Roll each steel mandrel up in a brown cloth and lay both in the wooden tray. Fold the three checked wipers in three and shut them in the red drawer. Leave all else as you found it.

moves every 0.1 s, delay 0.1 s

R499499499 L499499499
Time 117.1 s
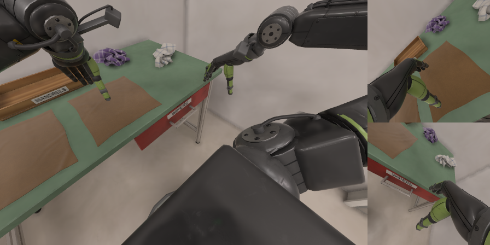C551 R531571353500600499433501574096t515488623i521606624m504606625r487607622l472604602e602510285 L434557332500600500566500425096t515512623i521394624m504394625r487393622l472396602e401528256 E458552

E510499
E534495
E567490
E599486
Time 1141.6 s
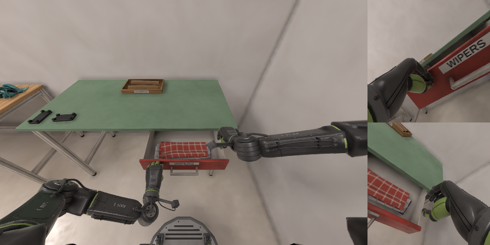C544 R543621339500598520501480598028t515525624i521568626m504568625r487569622l472571609e612549289 L469657327500570572499572430000t515459624i521449626m504452624r488449622l472447609e400607278 E500545

L500500519
L500500519501501500500
L500499519
L500499519t500497499
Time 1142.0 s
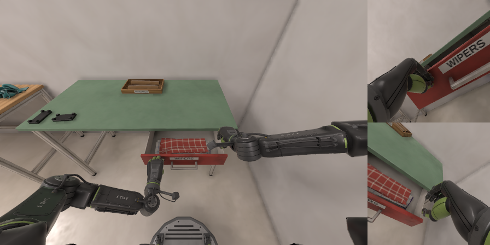C544 R542621339500598520501480598028t515525624i521568626m504568625r487569622l472571609e612549289 L469657335500569572499572431000t515459624i521449626m504452624r488449622l472447609e401605281 E500545

L500499519i500503499
L500499519e504495509
L500499519501500499500e505495509
L500500519
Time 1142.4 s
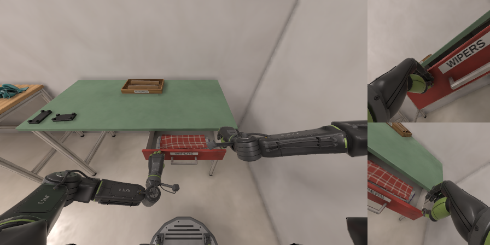C544 R542621339500598521501479598028t515525624i521568626m504568625r487569622l472571609e612549289 L469657342501569573499573431000t515459624i521449626m504452624r488449622l472447609e402604283 E500545

L500499519t501496499
L499499519
L499499518
L500499518
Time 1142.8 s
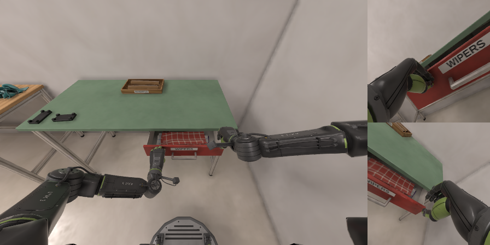C544 R542621338500598520501480598028t515525624i521568626m504568625r487569622l472571609e612549289 L469657350501568573499573432000t515459624i521449626m504452624r488449622l472447609e404603285 E500545

L500499518501500500500
L500500518e507497508
L499500518t500497499e506496509
L499500517
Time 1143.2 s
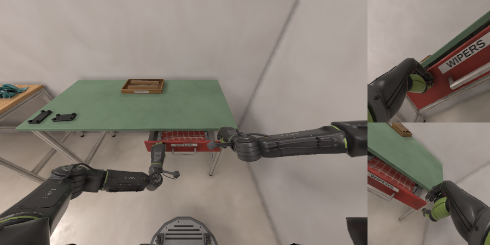C544 R542621338500598521501479598028t515525624i521568626m504568625r487569622l472571609e612549289 L470657357501568574499574432000t515459624i521449626m504452624r488449622l472447609e406602288 E500545

L500499516
L500499516
L499499515501500500500t501496499
L499499514
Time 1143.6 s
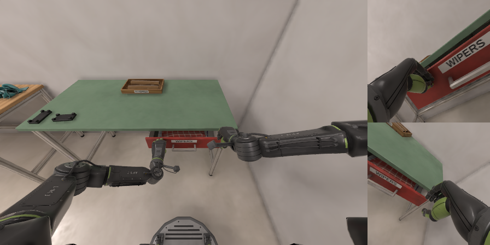C544 R542621338500598520501480598028t515525624i521568626m504568625r487569622l472571609e612549289 L470657363501568574499574432000t515459624i521449626m504452624r488449622l472447609e408601290 E500545

L500499514
L500499514
L500499512
L499499511t500497499
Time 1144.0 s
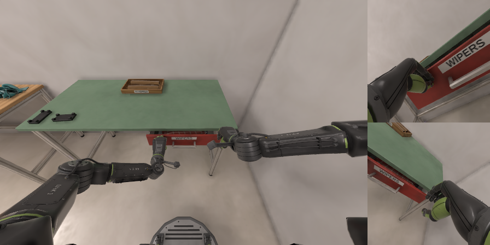C544 R542621338500598520501480598028t515525624i521568626m504568625r487569622l472571609e612549289 L470657369501567574499574433000t515459624i522449626m504452624r488449622l472447609e410601291 E500545

L499499509
hold
hold
hold
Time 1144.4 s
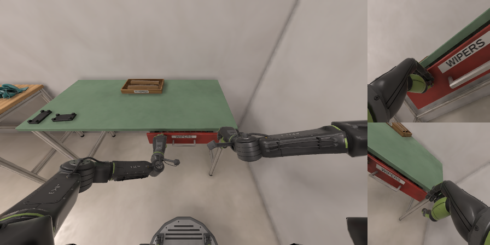C544 R542621338500598520501480598028t515525624i521568626m504568625r487569622l472571609e611549289 L470658372501567574499574433000t515459624i522449626m504451624r488449622l472447609e411601292 E500545

L500499502
L500499504e504497504
L500499506t501496499
L500499506
L499499506
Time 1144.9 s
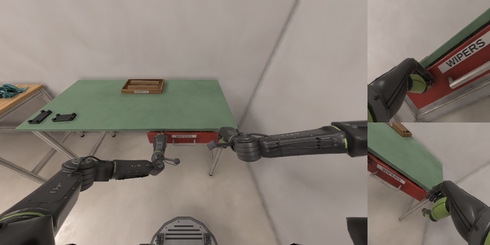C544 R542621338500598521501479598028t515525624i521568626m504568625r487569622l472571609e612549289 L470658373501567574499574433000t515459624i521449626m504452624r488449622l472447609e412600293 E500545

L499499506t500497499
L499499507
L500498507
L500499506
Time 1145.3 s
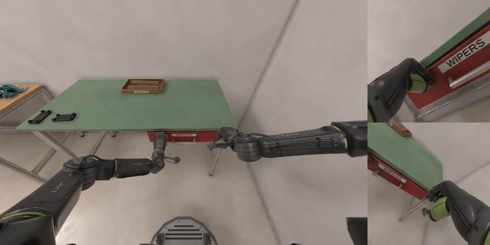C544 R542622338500598520501480598028t515525624i521568626m504568625r487569622l472571609e611549289 L470658376501567574499574433000t515459624i522449626m504451624r488449622l472447609e413600294 E500545

L500499505
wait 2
Lt501496499
hold
L499498501
L499498502t500497499
L500498503
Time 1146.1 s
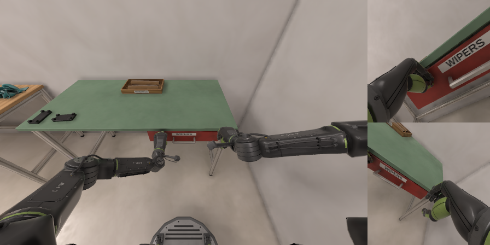C544 R542621338500598520501480598028t515525624i521568626m504568625r487569622l472571609e612549289 L470658377501567574499574433000t515459624i522449626m504451624r488449622l472447609e414600294 E500545

L500498504
L500498504
hold
hold
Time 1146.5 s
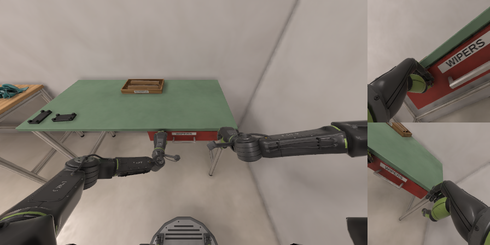C544 R542621338500598520501480598028t515525624i521568626m504568625r487569622l472571609e612549289 L470658378501567574499574433000t515459624i522449626m504452624r488449622l472447609e414600294 E500545

L499499503t501496499
L499499504
L499499505500500500500t500496499
hold
L499499504t500496498
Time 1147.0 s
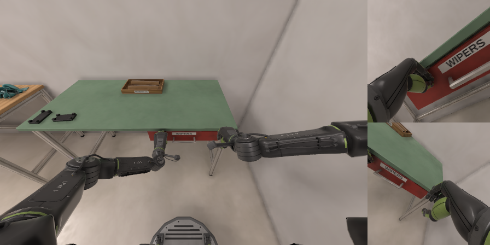C544 R542621339500598521501479598028t515525624i521568626m504568625r487569622l472571609e611549289 L470658379501567575499575433000t515459624i521450626m504453623r488449622l472447609e415600295 E500545

Lt500497498
Rt500499500i500502500m500502500r500501500l500501500 Lt500496498
R500500500501500500500t500487500i500513500m500514500r500513500l500513500 L499499499
R501501500502500500500t500475500i500525500m500522500r500525500l499523498 L499499493
R501502499t501471500i500529499m500530500r501528501l500528494 L499498487499500500500
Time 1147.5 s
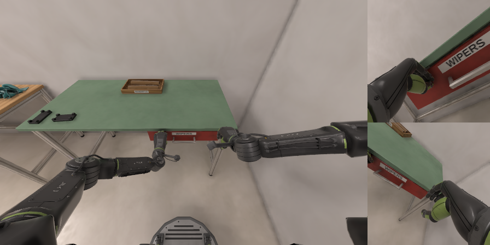C544 R543622339500598521501479598044t515518625i521577626m504577626r487577622l472580610e611549289 L470658378501567575499575433000t515459624i521449626m504451624r488449622l472447609e415600294 E500545

R501502498502500500500t500475498i500521499m500524500r501520500l500519493 L499497482498500500500e491497498
R502502498502500500500m500515499r500511499 L499497480e491497498
R502503499502500500500i500505498r500507499 L498497480499500500500
R501502499502500500500i500503499l500502499 L499498485
